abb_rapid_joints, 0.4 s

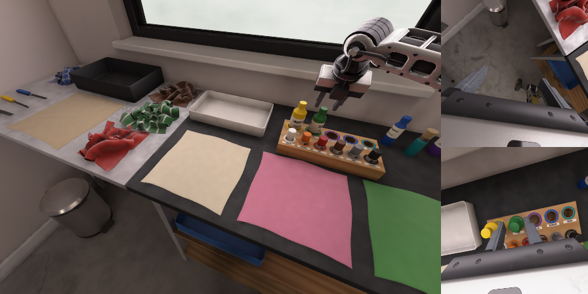R joints 91 61 -88 89 -110 81 61, 548 -394 143, 35 -21 -91, -51 -86 0, 39. L joints 104 106 -80 127 93 -98 -150, 294 441 208, 25 5 -97, 17 -99 0, 110. Torso joints 441. Base. Head -8 45. Camera 121 -11 436, 70 -10 -71, -14 -99 0
T_ROB_R: MoveAbsJ [90.8,60.5,-87.6,89.2,-110.4,81.2,60.7], vmax, fine, tool0;
T_ROB_R: g_MoveTo 38.9;
T_ROB_L: MoveAbsJ [104.4,106.4,-80.3,126.7,93.2,-98.4,-150.2], vmax, fine, tool0;
T_ROB_L: g_MoveTo 110.0;
Set_torso [440.8];
Set_base [0.0,0.0,0.0];
Set_head [-7.9,45.0];

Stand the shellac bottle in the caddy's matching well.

T_ROB_R: MoveAbsJ [91.7,68.0,-86.0,89.4,-110.9,81.7,56.9], vmax, fine, tool0;
T_ROB_L: MoveAbsJ [104.4,106.4,-80.3,126.6,93.2,-98.3,-150.3], vmax, fine, tool0;
Set_base [0.1,0.0,0.0];
